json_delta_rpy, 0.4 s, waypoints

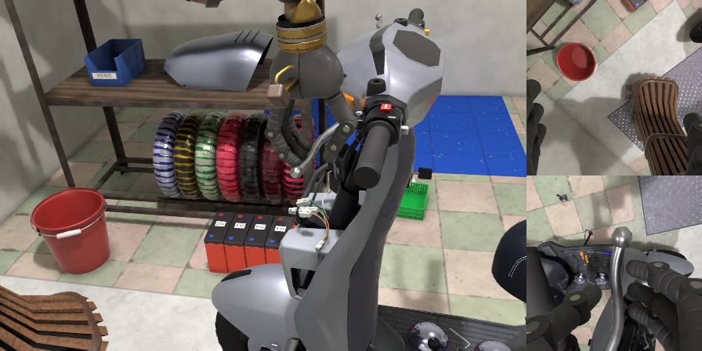R 508 -709 1023, 5 -5 -100, -59 80 -7, 23, tips 0 -21 145, 23 20 147, 0 20 147, -23 20 146. L 435 372 1162, 0 0 -100, 0 -100 0, 126, tips 0 76 145, 23 -74 147, 0 -74 147, -23 -74 147. Camera 155 -1190 1363, 41 74 -53, 84 -53 -8

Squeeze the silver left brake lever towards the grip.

{"right": {"position": {"x": 5.4, "y": -6.4, "z": 25.7}, "rotation": {"roll": 0.0, "pitch": 0.1, "yaw": 0.0}, "thumb": {"thumb_x": 0.0, "thumb_y": 1.4, "thumb_z": -0.6}, "index": {"index_x": 0.0, "index_y": -1.0, "index_z": -0.8}, "middle": {"middle_x": 0.0, "middle_y": 0.1, "middle_z": -0.1}, "ring": {"ring_x": 0.0, "ring_y": -0.2, "ring_z": 0.0}}, "left": {"position": {"x": 0.1, "y": 0.3, "z": 0.1}}}
